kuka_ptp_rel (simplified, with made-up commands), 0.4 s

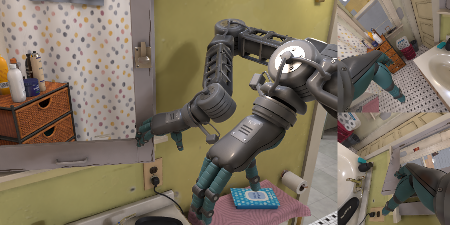R joints -38 102 24 136 34 -94 77, 425 -450 1239, -8 -52 -85, 89 -42 18, 96, tips 15 -12 123, 21 106 124, 4 106 125, -12 107 122. L joints 94 11 -82 102 58 -98 87, 485 -84 1337, 0 0 -100, -100 0 0, 96, tips 15 12 123, 21 -106 124, 4 -106 125, -13 -107 122. Torso joints 580. Camera 755 222 1645, -43 -82 -38, -88 47 0

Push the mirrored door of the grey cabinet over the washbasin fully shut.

R: PTP_REL {A1 -0.17, A2 -25.88, A3 7.40, A4 -0.47, A5 -12.50, A6 0.67, A7 -25.15}
L: PTP_REL {A1 -0.06, A2 -0.02, A3 -0.07, A4 0.01, A5 -0.07, A6 0.06, A7 0.05}
SET_torso({t1 0.9})
